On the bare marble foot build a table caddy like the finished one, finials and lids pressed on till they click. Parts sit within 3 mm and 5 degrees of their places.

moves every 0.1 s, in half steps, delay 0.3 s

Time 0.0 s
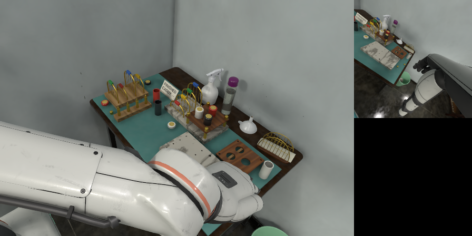C543 R525624308501600499575500566136t521485675i530648677m506649678r482650673l460647646e403540288

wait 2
Ri501500500m501500500r500485502l500497502
Ri503500500m502500500r501441491l502469509
Rm503500500r502417458l509424494
Ri502501500r503434425l510416453
Rr501473440l505452435
Rr501495474l502489452
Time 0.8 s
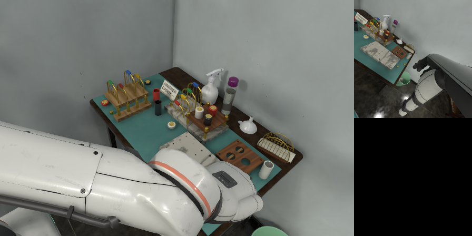C543 R525624308501600499575500566136t521485675i533648677m508649678r483585658l464604654e403540288

Rr501500497l500500484
Rr501500497l501500497
Rr501500497l501500497 B503502500
Rr500500497l501501496 B512507500
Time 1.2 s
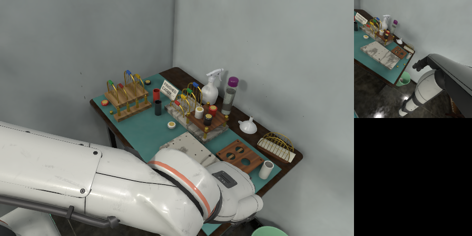C543 R525624308501600499575500566136t521484675i533648677m509649678r485556600l470555588e402540288

Rr500500497l500500498 B524514500
Rl500501499 B536521500
Rr500500498 B544526500
B549529500
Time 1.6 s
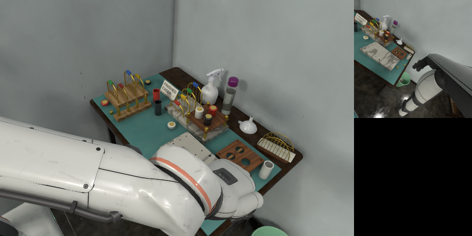C543 R527624313501600500575499566136t521484675i533648677m509649678r486557596l470555585e404540294

B551530501
B552530501
B550529500
B545527500
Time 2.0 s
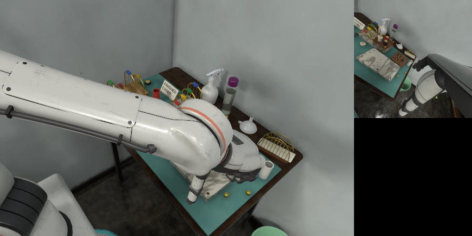C543 R535624337501600500575500566136t521484675i533648677m509649678r486557594l470556585e412540316

B536522500
B525515500
B513507500
hold
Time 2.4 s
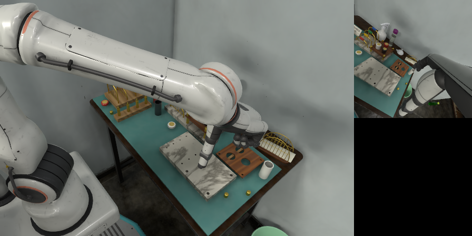C543 R542624359500600499575500566136t521484675i533648677m509649678r486557594l470556585e419540338

hold
hold
hold
hold
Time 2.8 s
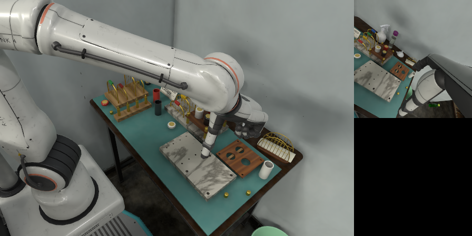C543 R543624361501600499575500566136t521484675i533648677m509649678r486557594l470556585e420540341

R495496513t500505502i501494501m500494500
R491492528t500511502i501488501m500489500
R484492546t500511501i500490500m500488500
R479494562t500511500i500495498m500488500
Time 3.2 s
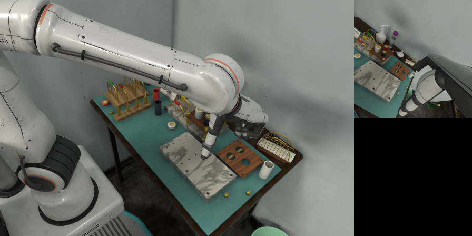C543 R543624362501600500575500566136t521485676i533645678m509647678r486557594l470556585e420540341

R471494579t500509500i500494499m500488500
R467496591t500511500i500490500m500488500
R464498594501500498500t500511500i500488500m500488500
R460500596t500510500i500489500m500488500
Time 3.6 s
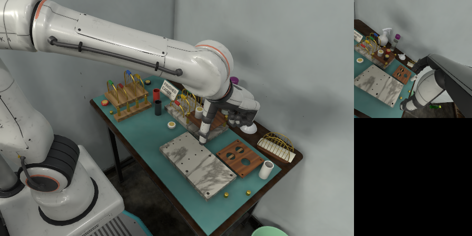C543 R538622376500600499575500566109t522501677i534632678m509631678r486557594l470556585e416540339

R457500594t500509500i500489500m500488500
R456500592503502500500t500509500i500488500m500488500
R453500593t500509500i500488500m500488500
R451502589503500500500t500509500i500488500m500488500
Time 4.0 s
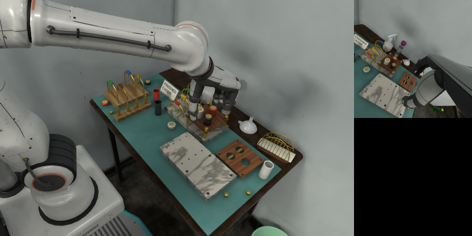C543 R530622396501600499576500566080t522514677i534617678m509615678r486557594l470556585e413541335

R448502589t500510500i500487500m500488500
R448504586503500500500t500510500i500487500m500489500
R443504585t500511500i500494500m500495500
R440504583503500500500t500512500i500496500m500497500
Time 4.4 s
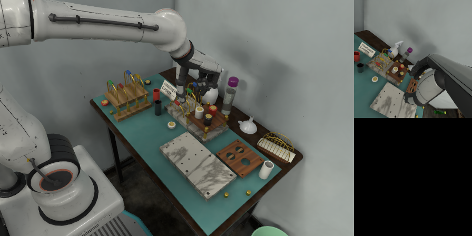C543 R520623416502600499576499565052t522526677i534600678m509598678r486557594l470556585e415541331

R439504582t500505499i500496499m500496499r500500499
R436504582t501517495i499489497m500490496r500501497l500500497
R434506575502502501500t500501500i500499500m500499500r500501500l500499500
R430506573t501512498i499496499m500497499r500500498l500500499
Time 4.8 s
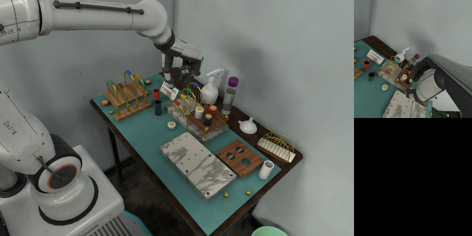C543 R507624435503600499576498565031t522539677i534592678m509591678r486557594l470556585e420541331

R428506573503500500500t499494502i501505501m500506502r500500501l500500502
R426506572t499496501
R423506566
R422508561502500501500
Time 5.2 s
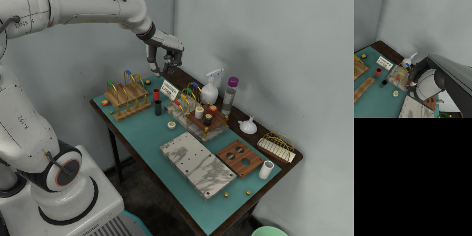C543 R492625451503600500577498564018t522548675i533587677m509588676r486557592l469556584e426540335

R418508560l501500500
R416510559502502501500
R414510555
R415510547502500501500
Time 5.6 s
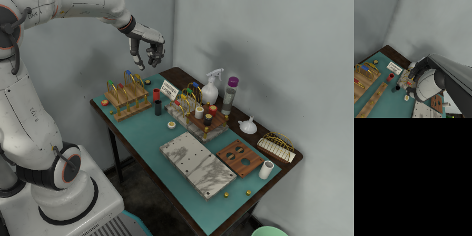C543 R475627466504600500577497564028t521542676i534591678m509592678r486557593l470556585e429540343

R411510545
R410512544
R411516539502500501500
R420516531
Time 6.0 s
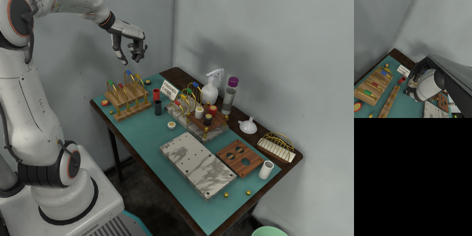C543 R456629477504600501578496563028t521542676i534591678m509592678r486557593l470556585e429540352

R432514523
R446514516
R464516510
R478514506
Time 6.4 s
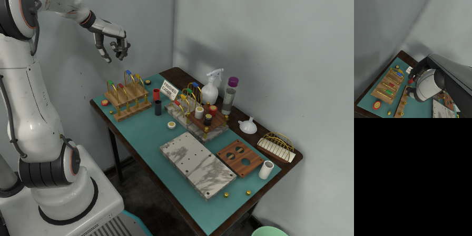C543 R438632485505600501578496562028t521542676i534591678m509592678r486557593l470556585e426542361

R492508501
hold
R501498498
hold
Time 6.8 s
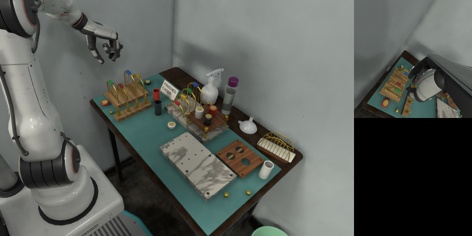C543 R432636487504600501578496563028t521542676i534591678m509592678r486557593l470556585e424543364

hold
hold
R501496496
R502496494
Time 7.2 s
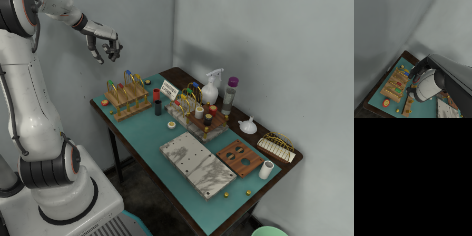C543 R432636487504600501578496563028t521542676i534591678m509592678r486557593l470556585e424543364

hold
hold
hold
hold
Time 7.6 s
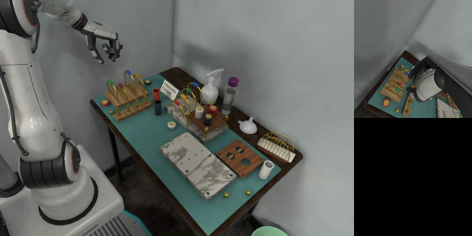C543 R433635487504600501578496563028t521542676i534591678m509592678r486557593l470556585e424543363

hold
hold
R501502498
R501514498e499516502
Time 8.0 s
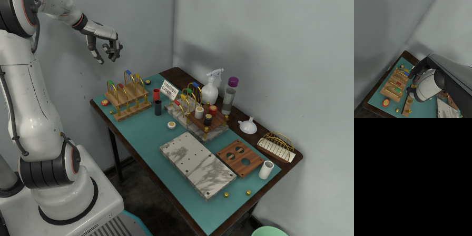C543 R433635487504600501578496563028t521542676i534591678m509592678r486557593l470556585e424543364

R501530498e499534502
R500544497e499544502
R500550497e499544504
R500550497e499542504
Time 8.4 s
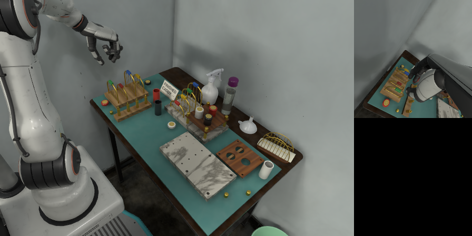C543 R433639487504600501578496563028t521542676i534591678m509592678r486557593l470556585e424546364

R501542498e499542502
R501536498e500542500
R501540498e499544502
R501540498e499542502
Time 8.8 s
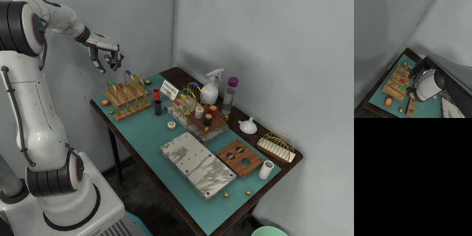C543 R432650487504600501578496563028t521542676i534591678m509592678r486557593l470556585e424555364

R501536498e500540500
R500524497e500540497
R500508497e500524497
hold
